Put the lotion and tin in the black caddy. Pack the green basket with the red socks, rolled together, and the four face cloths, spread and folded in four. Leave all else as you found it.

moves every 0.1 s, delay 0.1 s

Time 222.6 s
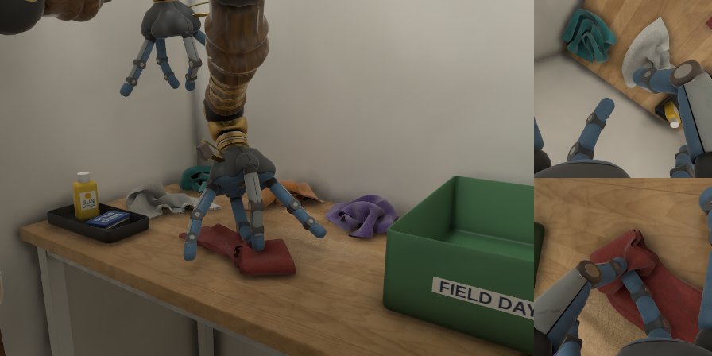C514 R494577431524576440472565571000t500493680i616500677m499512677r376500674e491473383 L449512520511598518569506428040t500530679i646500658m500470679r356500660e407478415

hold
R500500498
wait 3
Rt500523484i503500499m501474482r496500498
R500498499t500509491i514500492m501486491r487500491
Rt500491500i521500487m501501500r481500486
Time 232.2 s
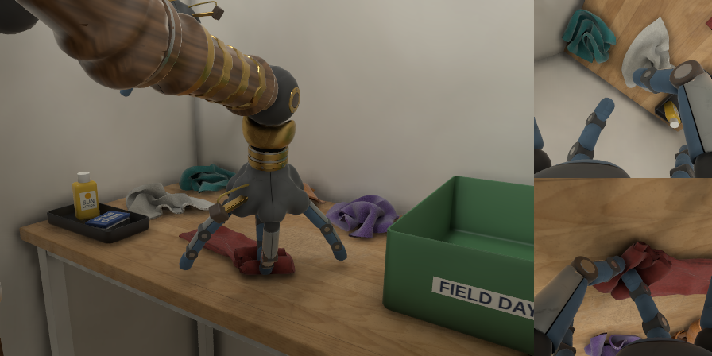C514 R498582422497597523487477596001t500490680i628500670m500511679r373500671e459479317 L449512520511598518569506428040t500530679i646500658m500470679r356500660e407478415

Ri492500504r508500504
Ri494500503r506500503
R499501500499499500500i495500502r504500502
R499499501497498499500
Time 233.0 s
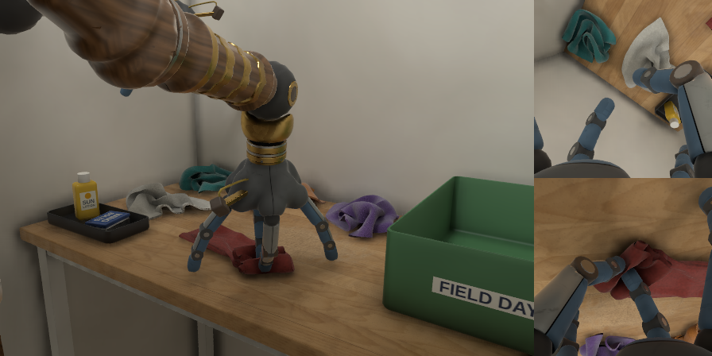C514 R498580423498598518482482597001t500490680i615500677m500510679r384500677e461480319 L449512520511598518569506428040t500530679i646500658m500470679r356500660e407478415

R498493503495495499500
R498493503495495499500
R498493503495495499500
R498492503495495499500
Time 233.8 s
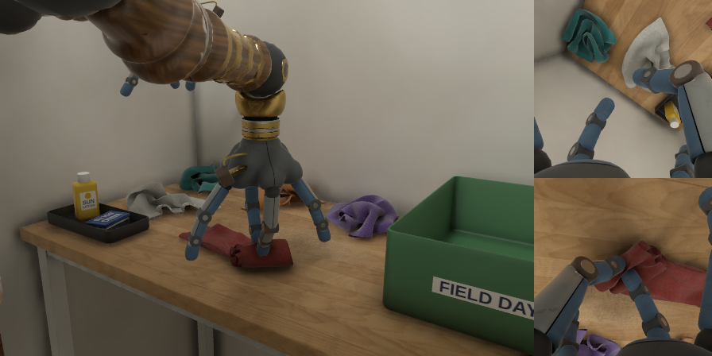C514 R496574426500600503468497595001t500490680i615500677m500510678r384500677e468482326 L449512520511598518569506428040t500530679i646500658m500470679r356500660e407478415

R496495506495496498500
R495496506495496498500
R495495506496495498500
R495495506496495498500
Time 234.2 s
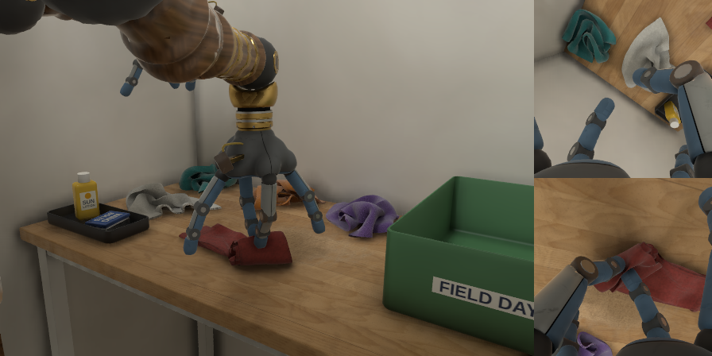C514 R495572428503600495461505592001t500490680i615500677m500510678r384500677e472482331 L449512520511598518569506428040t500530679i646500658m500470679r356500660e407478415

R496495506495495498500
R495496506495495498500
R495496506496496498500
R496495505496496499500
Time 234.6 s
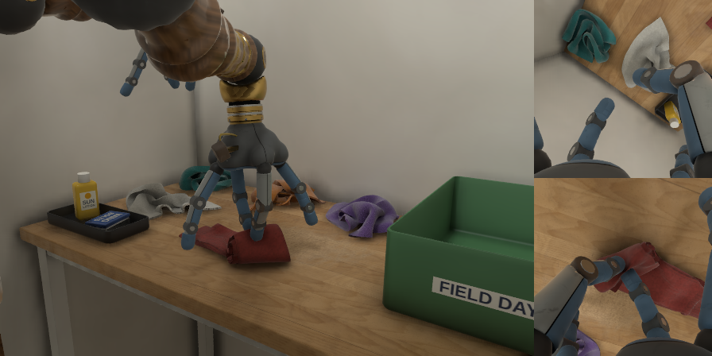C514 R493570430506599490455512589000t500490680i615500677m500510678r384500677e475483337 L449512520511598518569506428040t500530679i646500658m500470679r356500660e407478415

R496495505496496499500
R496496504496496498500
R497497503497497498500
R498498502498498499500
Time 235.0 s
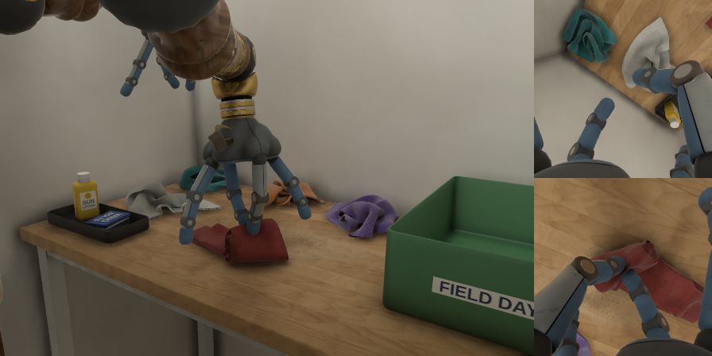C514 R491569433511598483450520584000t500490680i615500677m499510678r384500677e479483342 L449512520511598518569506428040t500530679i646500658m500470679r356500660e407478415

hold
R500499500
hold
hold
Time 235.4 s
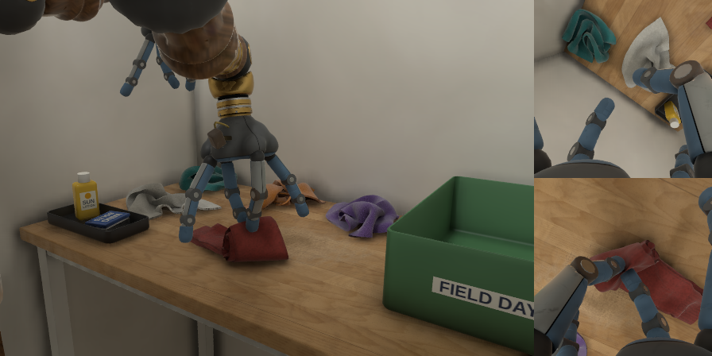C514 R491568434512598481448522583000t500490680i615500677m499510678r384500677e480483344 L449512520511598518569506428040t500530679i646500658m500470679r356500660e407478415

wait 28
R499500500500499500500
R498500501499498499500
R497500503498497498500
R496500504497496498500
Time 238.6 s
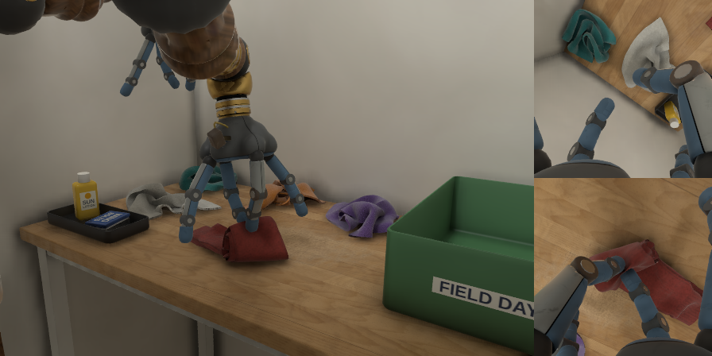C514 R491568435513597481447523581001t500490680i615500677m499510678r384500677e480483345 L449512520511598518569506428040t500530679i646500658m500470679r356500660e407478415

R495500505496496497500
R495500506496496497500
R495501505496495497500
R496500505497495497500
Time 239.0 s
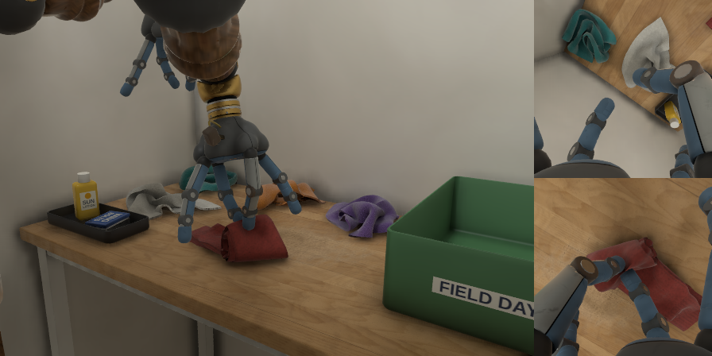C514 R489569437519595476443530576000t500490680i615500677m499510678r384500677e483482351 L449512521511598518569506428040t500530679i646500658m500470679r356500660e407478415

R496500505497496498500
R495500505496496498500
R495500506496495497500
R495501506496495497500
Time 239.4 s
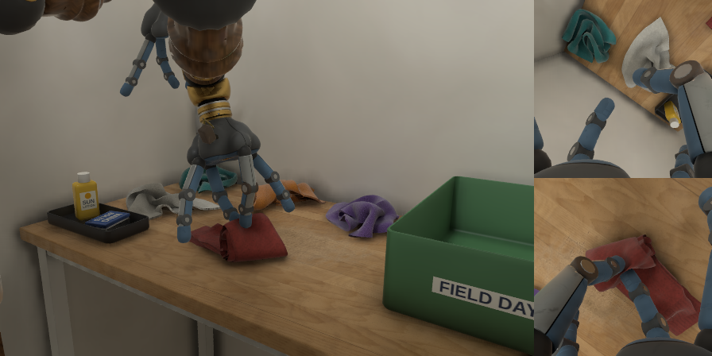C514 R487569440525593472439537570000t500490680i615500677m499510678r384500677e485481358 L449512520511598518569506428040t500530679i646500658m500470679r356500660e407478415

R496501505497495497500
R496502504497495498500
R497504502498495498500
R497505502498494498500
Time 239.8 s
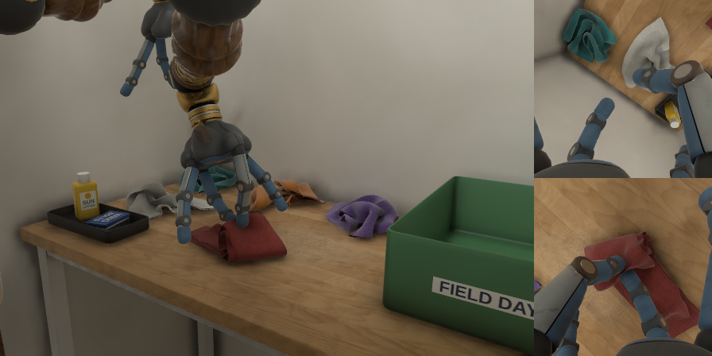C514 R486570442531590469436544563000t500490680i615500677m499510678r384500677e486480365 L449512521511598518569506428040t500530679i646500658m500470679r356500660e407478415

R497506502498494498500
R497506502498494497500
R497506502498494497500
R498506502498494498500
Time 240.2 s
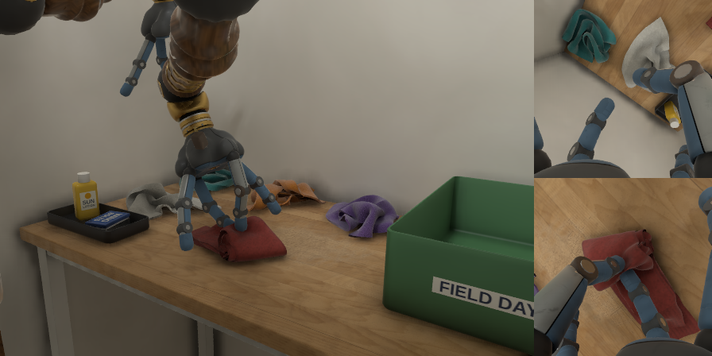C514 R484573444538587470432549555000t500490680i615500677m498509678r384500677e486478369 L449512520511598518569506428040t500530679i646500658m500470679r356500660e407478415

R498506502499495498500
R498504502499496498500
R498503500499496499500
R499502500500497499500
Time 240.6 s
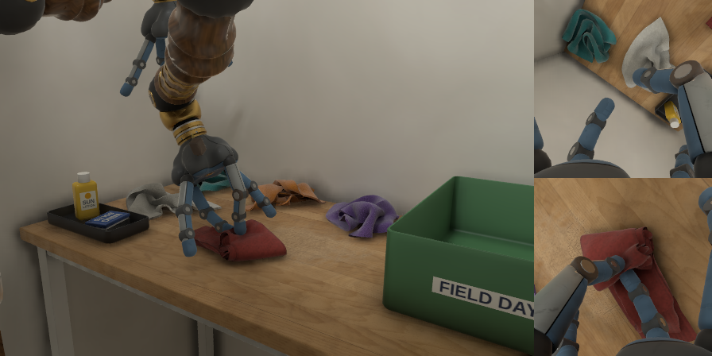C514 R484575445543585470430553548000t500489680i615500677m498509678r384500677e486477374 L449512521511598518569506428040t500530679i646500658m500470679r356500660e407478415

R500501499
R500500499500500500500
hold
hold
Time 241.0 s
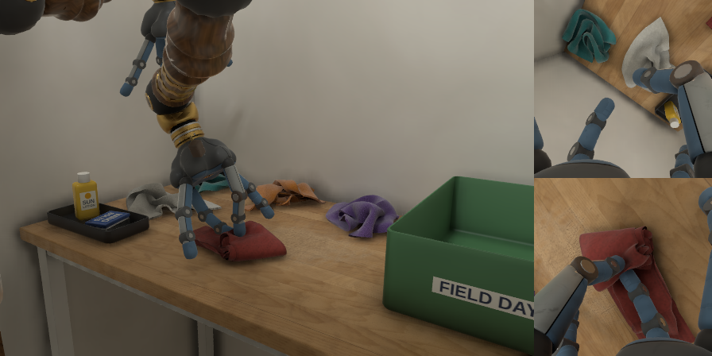C514 R484576445544585471429553547000t500489680i615500677m498509678r384500677e485477375 L449512520511598518569506428040t500530679i646500658m500470679r356500660e407478415

hold
hold
hold
R501499498
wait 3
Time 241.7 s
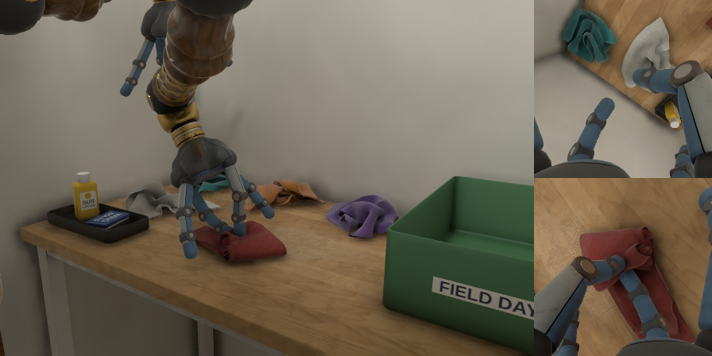C514 R484576445544585471429553547000t500489680i615500677m498509678r384500677e485477374 L449512521511598518569506428040t500530679i646500658m500470679r356500660e407478415

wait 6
Rt500523484i503500499m502471479r497500499
R500499499t500511491i514500493m502486490r486500492
Rt500497497i519500489m502503498r477500486
Rt500493499i521500487m502510501r480500487
R500499499t500492500i518500487m502511503r483500487
Ri512500490m501509503r490500492
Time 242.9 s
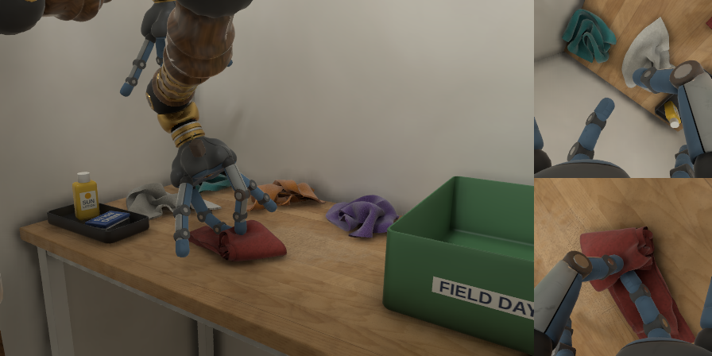C514 R484576445544585471429553547007t500486678i634500667m499512676r364500665e485477374 L449512521511598518569506428040t500530679i646500658m500470679r356500660e407478415

Rt500498500m500503501
Rt500501500
Rm500499500
R500499499i501500500
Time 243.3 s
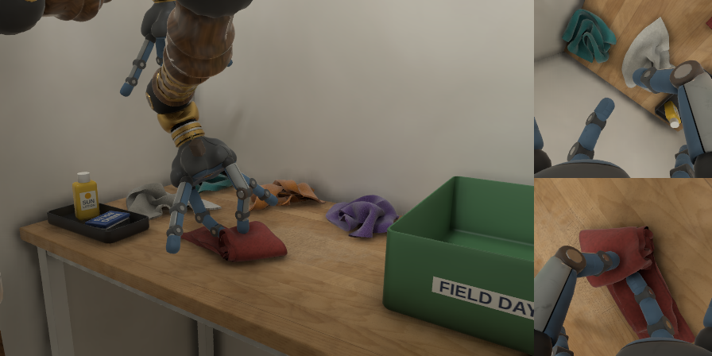C514 R484576445544585471429553547020t500480679i645500658m500520679r354500657e485477374 L449512521511598518569506428040t500530679i646500658m500470679r356500660e407478415

hold
R499498499
hold
R500499499
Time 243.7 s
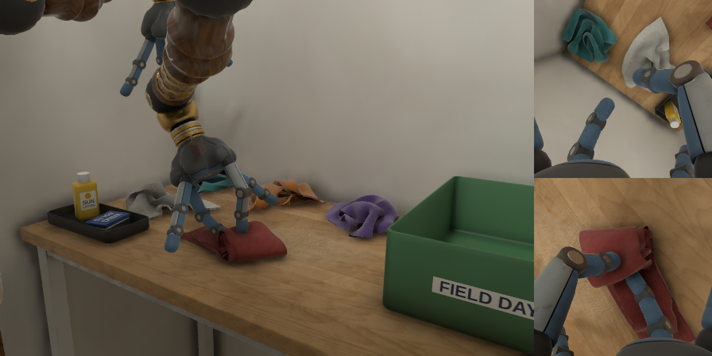C514 R483575445544585471429553547018t500482679i647500657m500519679r354500657e485477374 L449512521511598518569506428040t500530679i646500658m500470679r356500660e407478415

R500499499
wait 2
R498496501501500501500t500497500m500502500
R495492502502500502500t500494500m500505500
R493489503502500504500m500505500
R492487504503500506500
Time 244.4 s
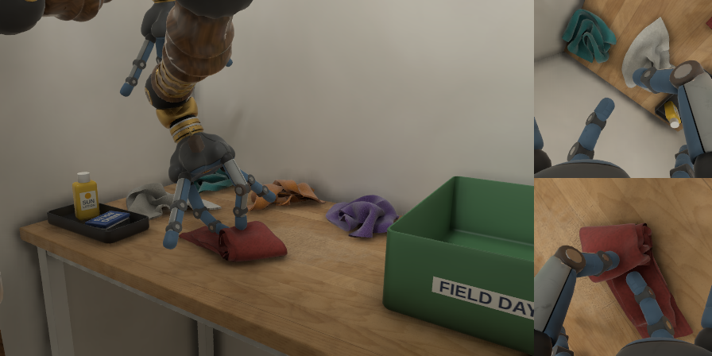C514 R482574446543586472429551548023t500479679i646500657m500521679r354500657e485477373 L449512521511598518569506428040t500530679i646500658m500470679r356500660e407478415

R495488502505500507500
R500491499506500508500
R503493497506500509500
R505494495506500509500
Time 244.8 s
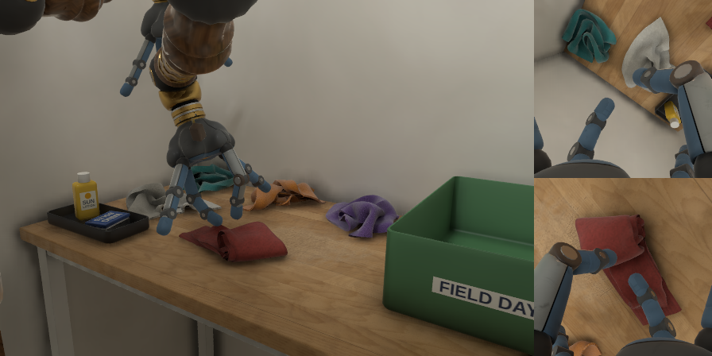C514 R480569447533592478423540551029t500476679i646500657m500524679r354500657e485479366 L449512521511598518569506428040t500530679i646500658m500470679r356500660e407478415

R506494495506500508500
R506494495506500508500
R507495494506500509500
R510496492506500509500
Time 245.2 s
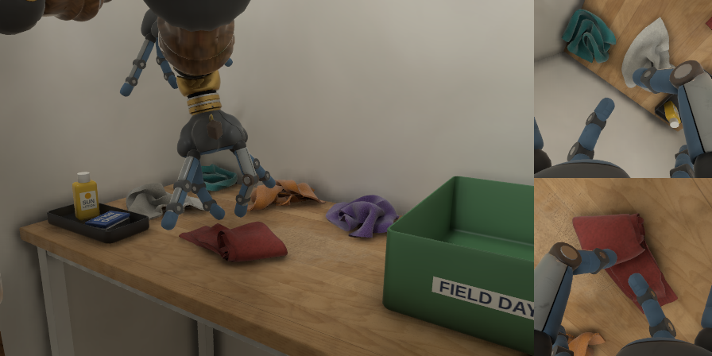C514 R482567446520597487419524553029t500476679i646500657m500524679r354500657e483482353 L449512520511598518569506428040t500530679i646500658m500470679r356500660e407478415

R513497490506500509500
R515497489506500509500
R517497488507500509500
R517498488507500508500
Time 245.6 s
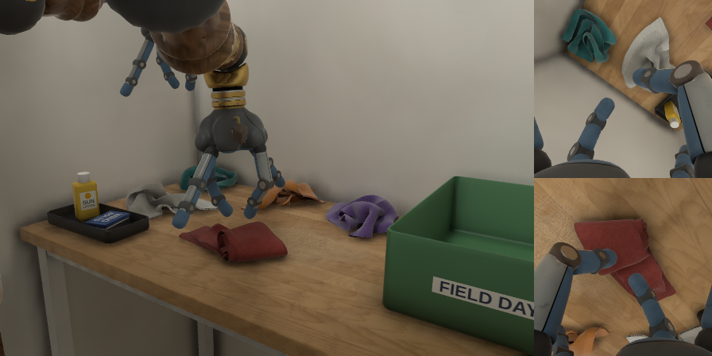C514 R487565443505600496417507555029t500476679i646500657m500524679r354500657e478483342 L449512520511598518569506428040t500530679i646500658m500470679r356500660e407478415

R515498489506500508500
R513498490505500507500
R510499492504500505500
R508499494502501504500
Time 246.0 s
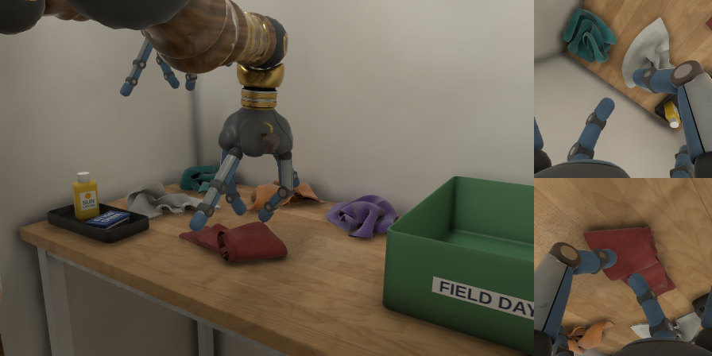C514 R493564438492600505416491554029t500476679i646500657m500524679r354500657e474483334 L449512520511598518569506428040t500530679i646500658m500470679r356500660e407478415

hold
hold
hold
hold
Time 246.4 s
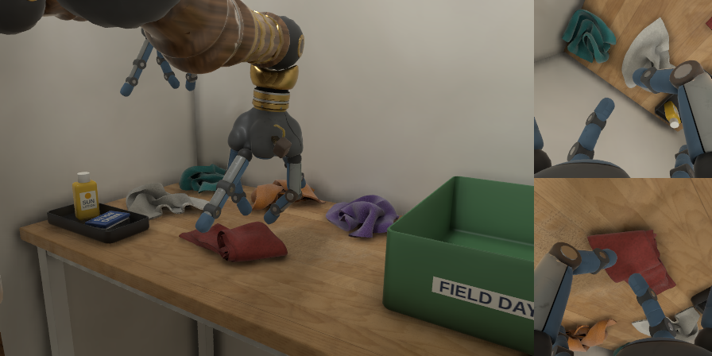C514 R495564437488599507417486555029t500476679i646500657m500524679r354500657e473483333 L449512520511598518569506428040t500530679i646500658m500470679r356500660e407478415

hold
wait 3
R499500499501501500500t500495500m500505500
R499501499501503500500
R499503499501504501500
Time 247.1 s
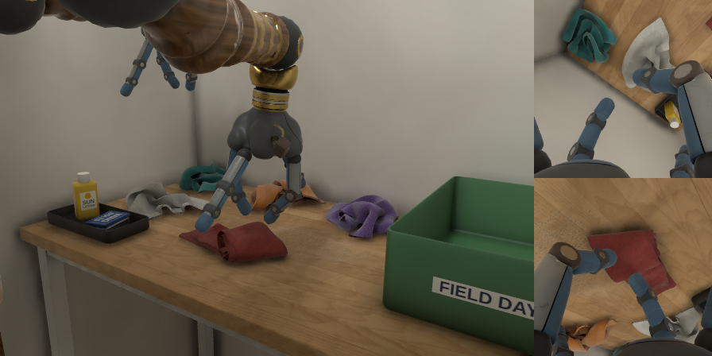C514 R495564437489599508418486555031t500474679i646500657m500525679r354500657e473483333 L449512520511598518569506428040t500530679i646500658m500470679r356500660e407478415

R500503499501505501500t500499500
R500503498501507501500
R499504498501508501500
R499505499501508500500
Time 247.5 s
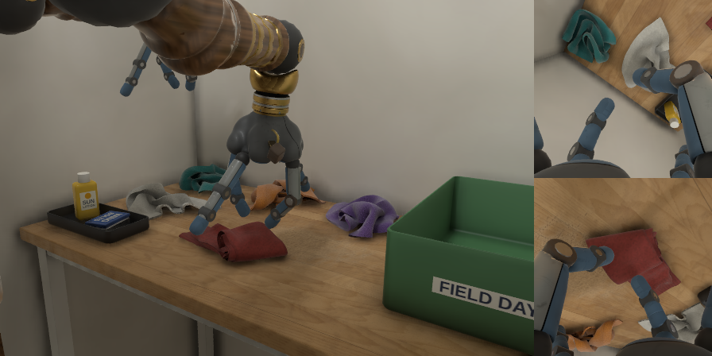C514 R495566437488599510423485562039t500471679i646500657m500529679r354500657e472482332 L449512520511598518569506428040t500530679i646500658m500470679r356500660e407478415

R499504498501507500500
R499504498502507501500
R499504499502508501500
R500504498501508501500
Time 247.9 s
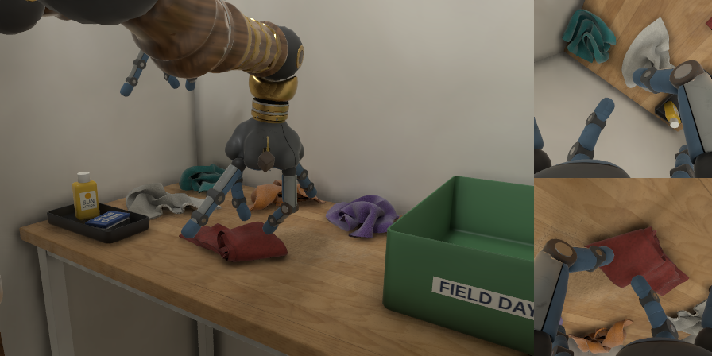C514 R495568437488598513431483570039t500471679i646500657m500529679r354500657e470482330 L449512520511598518569506428040t500530679i646500658m500470679r356500660e407478415

R500504498501508501500e494500500
R499504498501507500500
R499504498501507500500
R499504499502508501500
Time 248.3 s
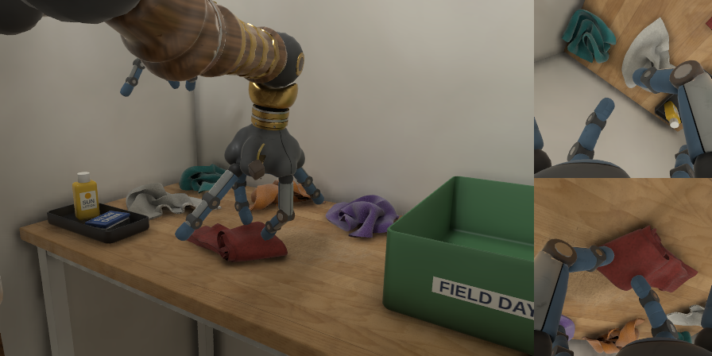C514 R495570437489598516440481578039t500471679i646500657m500529679r354500657e468482329 L449512520511598518569506428040t500530679i646500658m500470679r356500660e407478415

R499504499502508501500
R499504498501507501500
R499504498501507501500
R500504498501508500500
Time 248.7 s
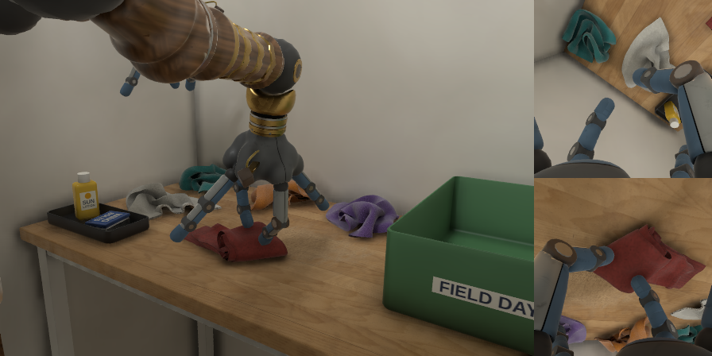C514 R494572436489598519450478584039t500471679i646500657m500529679r354500657e466482328 L449512520511598518569506428040t500530679i646500658m500470679r356500660e407478415

R499505498501508500500
R499507499501506501500
R499509499501505501500
R500510499
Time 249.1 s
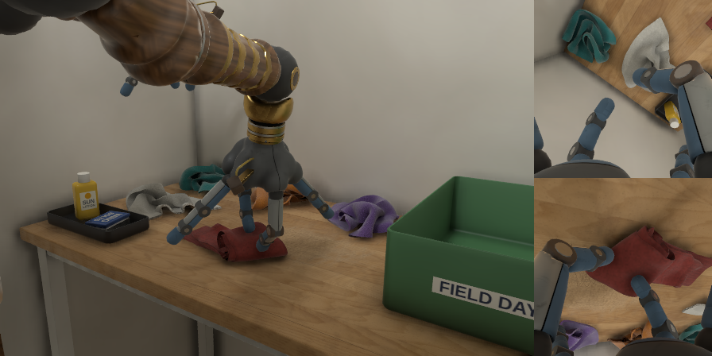C514 R494575436490597521460477589039t500471679i646500657m500529679r354500657e464481327 L449512520511598518569506428040t500530679i646500658m500470679r356500660e407478415

R500512498
R500510499
R500507499
R500503499
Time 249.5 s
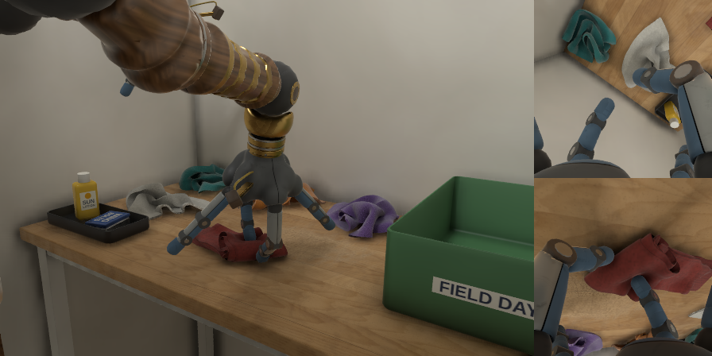C514 R494580436491597522462476590039t500471679i646500657m500529679r354500657e465482328 L449512520511598518569506428040t500530679i646500658m500470679r356500660e407478415

hold
hold
R499501500t500505500m500495500
R498501502
R498501502t500505500m500495500
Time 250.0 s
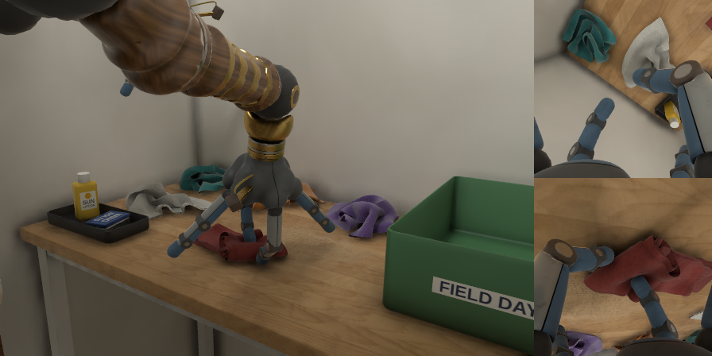C514 R494581436491597522462476590037t500472679i646500657m500528679r354500657e465482328 L449512520511598518569506428040t500530679i646500658m500470679r356500660e407478415

R499501502t500505500m500495500
R499501502t500505500m500495500
R498502502t500505500m500495500
R498502502t500505500m500495500
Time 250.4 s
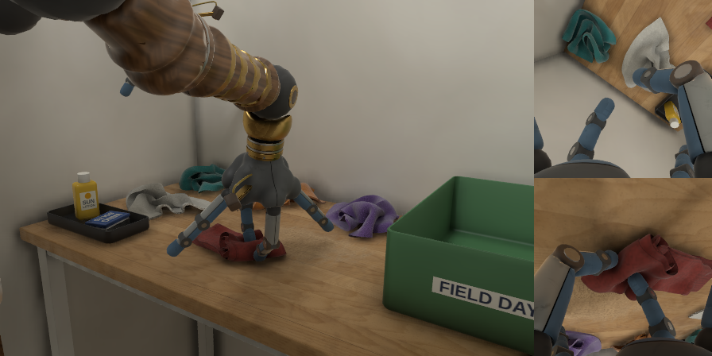C514 R494581438491597522463476590025t500478679i646500657m500523679r354500657e466482329 L449512520511598518569506428040t500530679i646500658m500470679r356500660e407478415

R498502502t500505500m499500500
R498502502t500505500
R498502502t500506500
R498502503t500506499m500502501
